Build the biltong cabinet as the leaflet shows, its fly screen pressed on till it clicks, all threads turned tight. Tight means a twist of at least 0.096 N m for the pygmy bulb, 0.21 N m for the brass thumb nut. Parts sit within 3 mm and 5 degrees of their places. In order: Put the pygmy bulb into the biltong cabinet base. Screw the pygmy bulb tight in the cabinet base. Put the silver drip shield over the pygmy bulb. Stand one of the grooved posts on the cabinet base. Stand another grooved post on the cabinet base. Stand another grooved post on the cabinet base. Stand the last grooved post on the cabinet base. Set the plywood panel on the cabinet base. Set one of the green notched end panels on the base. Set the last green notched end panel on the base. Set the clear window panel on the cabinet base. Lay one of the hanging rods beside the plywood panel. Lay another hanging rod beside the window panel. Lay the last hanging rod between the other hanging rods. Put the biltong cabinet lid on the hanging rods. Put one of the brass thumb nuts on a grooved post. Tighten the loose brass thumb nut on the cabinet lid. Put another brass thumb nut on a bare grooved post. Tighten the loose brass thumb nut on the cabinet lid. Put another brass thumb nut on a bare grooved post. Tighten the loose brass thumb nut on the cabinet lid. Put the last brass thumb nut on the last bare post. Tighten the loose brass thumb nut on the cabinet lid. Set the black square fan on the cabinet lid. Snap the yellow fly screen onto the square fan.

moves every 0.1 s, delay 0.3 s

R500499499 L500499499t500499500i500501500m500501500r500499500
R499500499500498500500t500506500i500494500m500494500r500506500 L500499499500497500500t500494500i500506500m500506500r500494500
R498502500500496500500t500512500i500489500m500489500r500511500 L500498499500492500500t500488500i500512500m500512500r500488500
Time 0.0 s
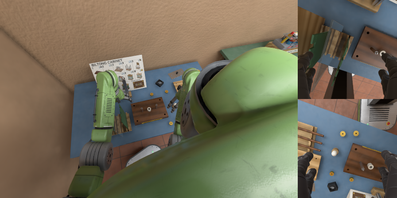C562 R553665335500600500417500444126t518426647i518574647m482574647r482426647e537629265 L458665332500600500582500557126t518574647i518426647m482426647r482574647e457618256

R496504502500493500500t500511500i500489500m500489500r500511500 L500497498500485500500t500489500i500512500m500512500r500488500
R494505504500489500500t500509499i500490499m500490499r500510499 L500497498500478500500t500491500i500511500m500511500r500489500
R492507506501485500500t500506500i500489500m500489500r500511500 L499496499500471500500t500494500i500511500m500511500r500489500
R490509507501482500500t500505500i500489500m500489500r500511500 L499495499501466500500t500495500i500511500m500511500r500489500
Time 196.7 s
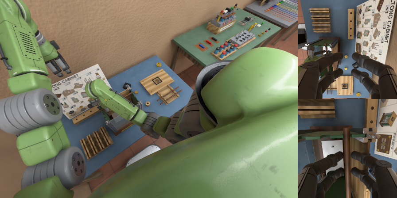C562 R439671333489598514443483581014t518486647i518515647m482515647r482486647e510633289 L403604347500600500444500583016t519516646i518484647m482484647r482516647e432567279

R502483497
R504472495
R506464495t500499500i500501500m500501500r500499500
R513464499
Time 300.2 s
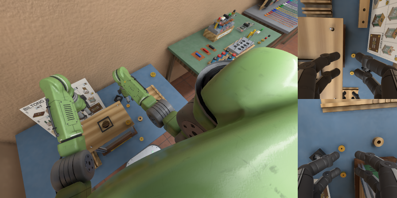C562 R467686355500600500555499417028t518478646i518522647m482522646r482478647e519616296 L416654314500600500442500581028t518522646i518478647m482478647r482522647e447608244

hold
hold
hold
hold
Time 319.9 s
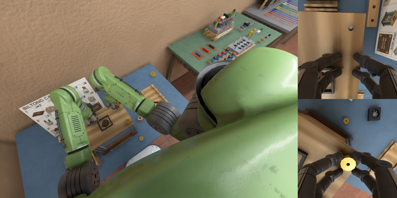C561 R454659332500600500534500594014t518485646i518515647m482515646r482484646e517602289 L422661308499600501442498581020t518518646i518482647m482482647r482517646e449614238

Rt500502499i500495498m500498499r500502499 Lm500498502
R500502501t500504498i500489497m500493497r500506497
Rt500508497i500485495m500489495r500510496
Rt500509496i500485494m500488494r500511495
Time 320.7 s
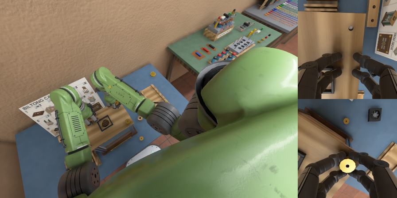C561 R454661332500600501533500594005t519490646i518511646m482507644r482493644e517602289 L422661308499600501442498581020t518518646i518482647m482482647r482517646e449614238

R500501501500553499500r500511494
R499501500500555499500
R499501500500555500500 Lm500499502
R499501500500555500500
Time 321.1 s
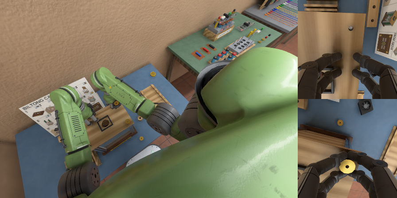C561 R454661332500600500570500572000t519494644i518507645m482506644r482494644e517604289 L422661308499600501442498581020t518518646i518482647m482481647r482517646e449614238

R499501500500556500500
R499501500500556500500
R499500500500554500500
R499500501500555500500
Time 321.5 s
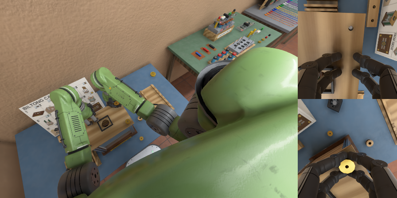C561 R454661332500600500600500499000t519494644i518506645m482505644r482494643e517608289 L422661308499600501442499581020t518518646i518482647m482481647r482517646e449614238

R499501501500555500500
R500501501500555500500
R500500501500555500500 Lm500499502
R500500501500555500500
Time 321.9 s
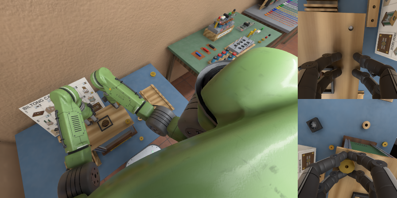C561 R454661332500600500568500427000t519494644i518506645m482505644r482493643e516613289 L422661308499600501442499581020t518518646i518482647m482481647r482517646e449614238

R500500501500555500500
R500501501500554500500
R500501501499555500500
R500500500499555500500 Lm500500502
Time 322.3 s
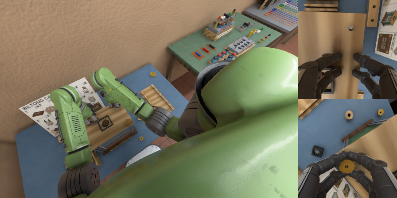C561 R454661332500600500495500400000t519494644i518506645m482505644r482493643e516617290 L422661308499600501442499581020t518518646i518482647m482481647r482517646e450614238

R500500500500555499500e498504501
R500500500500554499500e499500500
R500500500500555500500e500500500
R500500500500555500500e501500500
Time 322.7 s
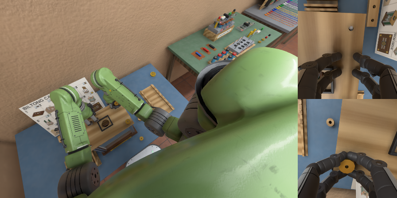C561 R454661332500600500424500435000t519494644i518506645m482505644r482493643e515621291 L422661308499600501442499581020t518518646i518482647m482481647r482517646e450614238

R500500500500555500500e501499500
R500500500500555500500e501499499
R500500499500555500500
R500500499500549500500t499507496m500489494r500511495
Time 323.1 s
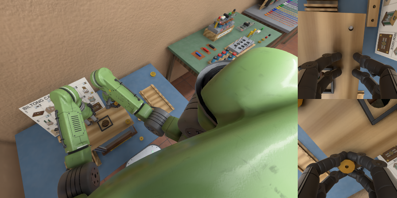C561 R454661332500600500400500509000t519494644i518506645m482505644r482494643e514622291 L422661308500600501442499581020t518518646i518482647m482481647r482517646e450614238

R500499499500530500500t499502499i500493496m500495497r500505498 Lm500501502
R500497499500511500500t499494501i500504500m500505501r500495501
R499496499t499489502i500511502m500511502r500489503
R499495500500495500500t499488502i500511502m500512502r500488503 Li500490503
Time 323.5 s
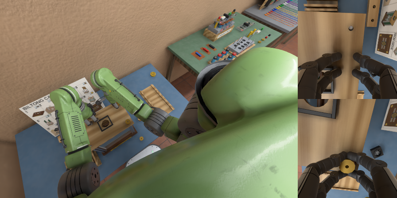C561 R454661332500600500432500573000t519494644i518506645m482506644r482494643e514623291 L422661308500600501442499581020t518518646i518482647m482481647r482517646e450614237

R499496501500475500500t500492502i500510502m500510502r500490503
R499499501500456500500t500498501i500505501m500507502r500496501
R499501501500447500500i500501500m500501501r500499500
R499501501500445500500m500499500
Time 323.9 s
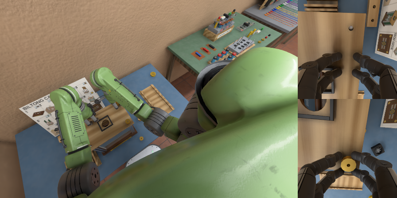C561 R454660332500600500430500572018t518483646i518516646m482517646r482484646e514623291 L422661308499600501442499581019t518518646i518482646m482482647r482517646e449614238

R499501501500445499500
R500501501500445499500i500499500m500498499
R499500501499445500500
R499500501499446500500
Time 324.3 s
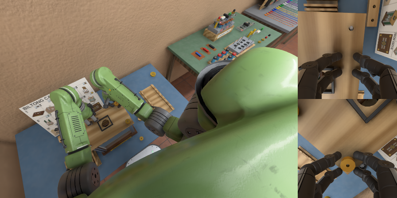C561 R454659332500600500400500503021t518482647i518519647m482519647r482482647e515620291 L422661308500600502442499581019t518518646i518482646m482482647r482517646e449614238

R499501501500445500500 Li500489504
R499501501500445500500
R499500501500445500500 Li500488504m500499502
R499501501500446500500
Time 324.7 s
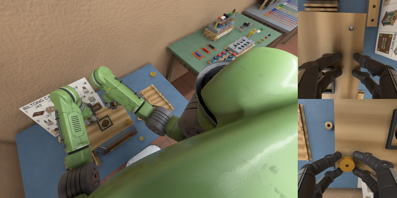C561 R454659332500600500429500430021t518482647i518518647m482518646r482482647e515616290 L422661308500600502442498581019t518518646i518482646m482482647r482517646e449614238

R499501501500446500500
R499500502500445500500
R500500501500445500500 Lm500499501
R500501501500445500500
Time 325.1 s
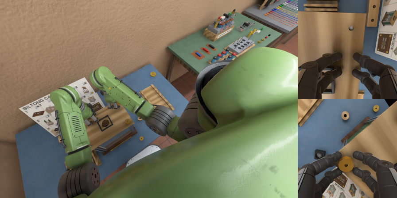C561 R454660332500600500501500400021t518482647i518518647m482518646r482482647e516612290 L422661308499600502442498581019t518518646i518482646m482482647r482517646e449614238

R499501501500445500500e500498500
R499501501500445500500
R499500501500446500500e499502500 Le502507496
R499500501500446500500
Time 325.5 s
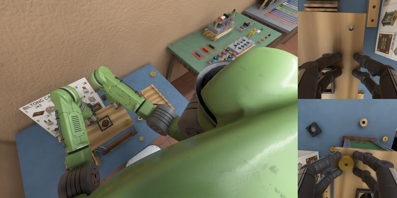C561 R454659332500600500573500432021t518482647i518518647m482518646r482482647e517609289 L422661308499600501442498581020t518518646i518482646m482482646r482517646e449614238

R499501501500445500500
R499501501500445500500 Li500488504
R499501501500445500500 Lm500499502
R499500501500445500500
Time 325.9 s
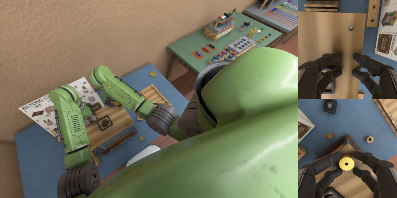C561 R454658332500600500600500505021t518482647i518518647m482518646r482482647e517608289 L422660308499600501442498581020t518518646i518482646m482482646r482517646e449613238

R499500501500445500500
R499501501500451500500t500504500i500496500m500497500r500503500
R499502501500470499500t500506500i500494500m500496500r500505500
Rm500496500r500505500
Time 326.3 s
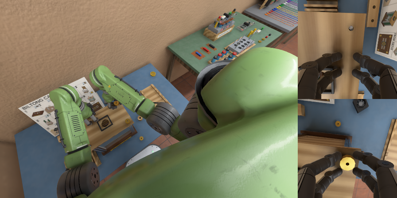C561 R454658332500600500565500576021t518482647i518518647m482518646r482482647e517604289 L422660308499600501442498581020t518518646i518482646m482482646r482517646e449613238

R499502501t500505500i500494500m500496500r500505500 Li500487503
R500503500499500500500i500500499m500496500r500505500 Li500487503
R500504500t500502499i500495498m500498499r500503499 Li500487504
R500504500t500505497i500490496m500493497r500507497
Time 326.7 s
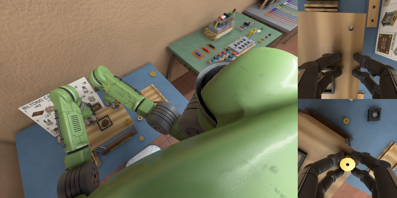C561 R454659332500600501533499594011t518487647i518514647m482514646r482486647e517602289 L422660308499600501442498581020t518518646i518482646m482482646r482517646e449613238

Rt500509496i500484494m500488495r500512494
Rt500512494i500481491m500485493r500515492
R499502500t500512495i500481491m500485493r500514493 Lm500500502
hold
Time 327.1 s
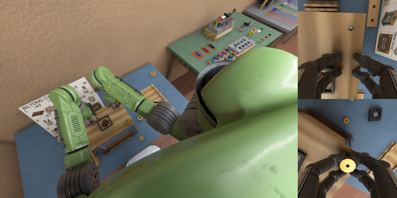C561 R454660332500600500533500594005t518491646i518511646m482509645r482492645e517602289 L422660308499600501442499581020t518518646i518482646m482481646r482517646e450613238

R500501500500505500500r500513494 Lm500501503
R500501500500525500500
R500501500500544500500
R500501500500554500500 Li500488504
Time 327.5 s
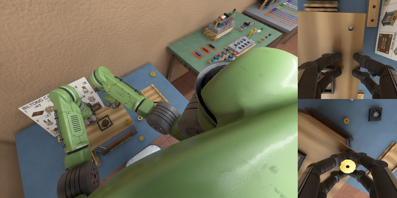C561 R454660332500600500534500594000t519494645i518507645m482507644r482495644e517602289 L422660308499600501442499581020t518518646i518482646m482481646r482517646e450613238

R500501500500556500500i500485494m500487495r500512495
R500501500500556500500 Li500488504
R500501500500556499500t499509496i500486494m500488495r500511495 Lm500501502
R499501500500555499500t499507497i500488495m500490496r500510496
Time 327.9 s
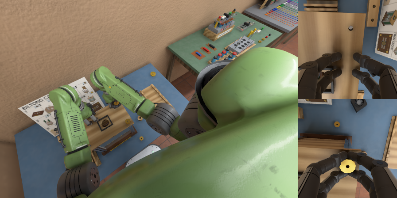C561 R454660332500600500583500557000t519494645i518507645m482507644r482495644e517605289 L422660308500600502442499581020t518518646i518482647m482481647r482517646e449613238

R499501500500555500500t499505498i500491496m500493497r500507497
R500501500500556500500t500504498i500494497m500496498r500505498
R500502500500556500500t500503499i500496498m500498499r500503499
R499502500500556500500t500502499i500497499m500499500r500501500
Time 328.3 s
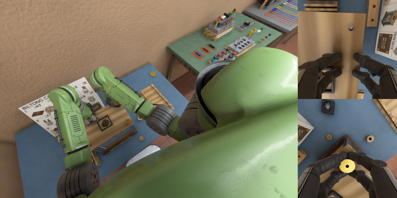C561 R454660332500600500598500480000t519493645i518507645m482507645r482494645e516609289 L422660308500600502442499581020t518518646i518482647m482482647r482517646e449613238

R500502500499555500500i500498499m500499500
R500502500499555500500t499501499m500499500r500501500 Lm500500501
R500502501499556499500i500498499m500501500r500501500
R499502501500556499500m500499500
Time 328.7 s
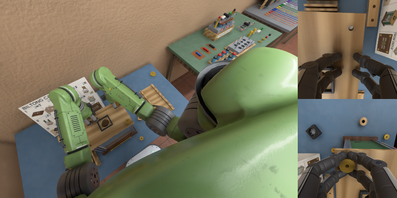C561 R454660332499600501553501415000t519492646i518507646m482508645r482493645e516614290 L422660308500600502442499581020t518518646i518482647m482482647r482517646e449613238

R500502500500555500500t500506498i500494497m500496498r500505498
R500502500500555500500t500508498i500490496m500492497r500508497
R500502500499555500500t500508497m500491496r500509496e498505501
R500502500499555500500t500506498i500491496m500492497r500508497e499501500 Lm500501501
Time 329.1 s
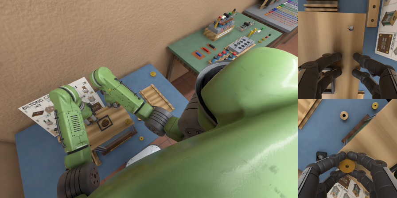C561 R454660332500600501475501403000t518491646i518507646m482508645r482493645e515618290 L422660308499600501442499581020t518518646i518482647m482482647r482517646e449613238

R500502500499555500500t500504498i500494497m500495498r500505498e499500500
R500502500500555500500t500503499i500496498m500497499r500502499e500501500
R499502500500555500500i500497499m500498500r500501500e500501499
R499502500500555500500t500502500i500498499m500499500r500499500e500500499
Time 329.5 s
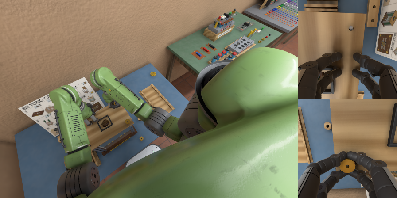C561 R454660332500600500413500451000t519493646i518507646m482508645r482494645e515620291 L422660308499600501442499581020t518518646i518482647m482482647r482517646e449613238

R500502500500555500500t499500500i500499500m500499500
R500502500500555500500m500500499e501501500 Le502508495
R499502500500550500500t500499500i500499500m500501500r500499501 Li500487504
R499500500500531500500t500497500i500502500m500502500r500496501
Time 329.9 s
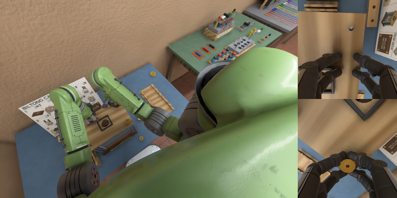C561 R454660332500600500404500529000t519493646i518508646m482509646r482493645e514620291 L422660308499600501442499581020t518518646i518482647m482482646r482517646e449613238

R499499500500511500500t500493501i500507501m500506501r500491502
R499498500t500491501i500509501m500508501r500489502
R499497501500495500500i500509500m500508501r500490501
R499498501500475500500i500507500
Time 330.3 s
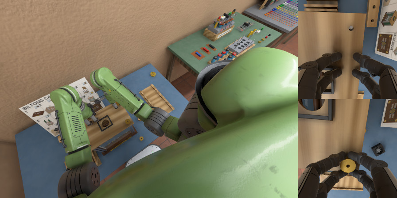C561 R454661332500600500435500576003t519490646i518509646m482510646r482493645e514622291 L422661308499600501442498581020t518518646i518482647m482482646r482517646e449614238

R500499501500456500500i500503500m500502500
R499500501500447500500i500501500r500499500
R499501501500445500500i500499500
R499501501500445500500
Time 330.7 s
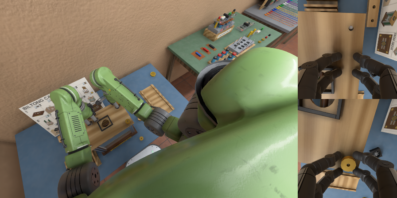C561 R454660331500600500419500559021t519482647i518519647m482518647r482482647e514621291 L422661308499600501442498581020t518518646i518482647m482482646r482517646e449614238

R499501501500446500500
R499500501500446500500
R499500501500445499500
R499501501500445499500
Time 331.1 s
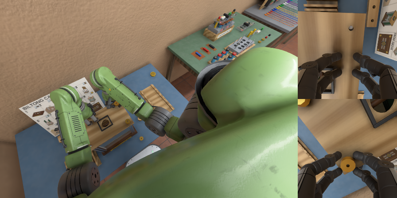C561 R454660331500600500402500483020t519482647i518518647m482518647r482482647e515618290 L422661308499600501442498581020t518518646i518482647m482482646r482517646e449614238

R499501501500445500500
R500501501500445500500 Li500486504
R499500501500445500500
R499500501500446500500 Lm500501502
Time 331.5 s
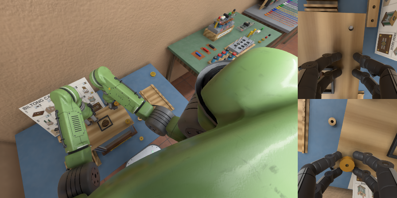C561 R454659332500600500444500417020t519482647i518518647m482518647r482482647e516614290 L422661308499600501442498581020t518518646i518482647m482482646r482517646e449614238

R499501500499446500500
R499501501500445500500e500497500
R499500501500445500500
R500500501500446500500e500501500
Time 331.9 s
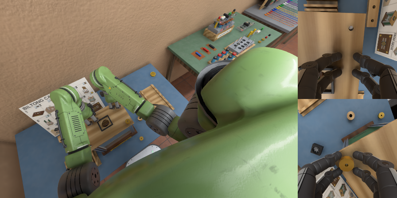C561 R454659332500600500521500402020t519482647i518518647m482518647r482482647e516610289 L422661308499600501442498581020t518518646i518482647m482482647r482517646e449614238

R499500501500445500500
R499501501500445500500e499503500 Le502507496
R499501501500445500500
R499501501500445500500
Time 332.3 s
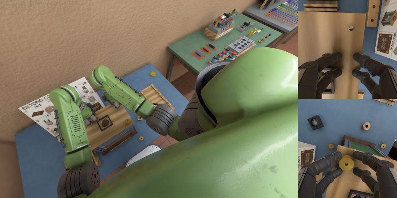C561 R454658332500600500585500448020t519482647i518518647m482518647r482482647e517608289 L422659308499600502442498581020t518518646i518482647m482482647r482517646e449613238

R499500501500445500500
R500500501500446500500
R500501501500446500500
R499501500500445500500 Lm500500501
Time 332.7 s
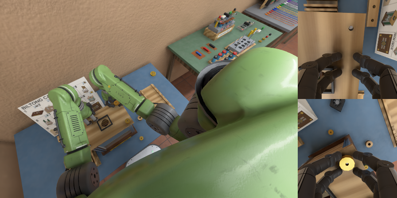C561 R454658332500600500597500526020t519482647i518518647m482518647r482482647e517606289 L422659308499600501442498581020t518518646i518482647m482482647r482517646e449613238

R499501500500450500500t500504500i500497500m500496500r500504500
R499501501500470500500t500506500i500495500m500495500r500505500
R499502501500489500500t500506500i500495500m500495500r500505500
R499502501t500505500i500495500m500495500r500505500
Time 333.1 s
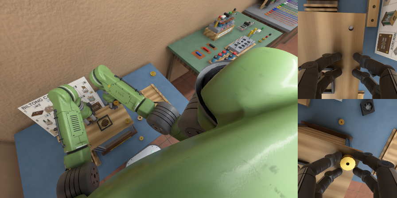C561 R454658331500600500549500587020t519482647i518518647m482518647r482482647e517603289 L422659308499600502442498581020t518518646i518482647m482482647r482517646e449613238

R499503501t500502499i500498499m500498499r500502499
R499504501t500505497i500493497m500493497r500507497
R499504501t500506497i500491496m500493496r500508496
Rt500505498i500492497r500506497
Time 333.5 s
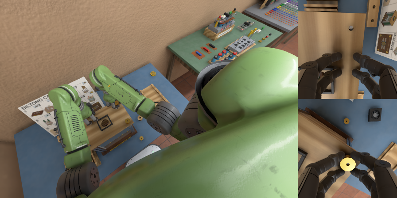C561 R454658332500600500533500594009t519489647i518514647m482512647r482488647e517602289 L422659308499600501442498581020t518518646i518482646m482482646r482517646e449613238

Rt500506498i500491497m500493498r500505498
Rt500507497i500489496m500492497r500507497
Rt500508497i500488495m500490496r500508497
R500502500500505499500t500510495i500485493m500488494r500511495
R499502500500525499500t500511494i500483492m500487493r500512494
R499502501499544499500m500489495r500510495
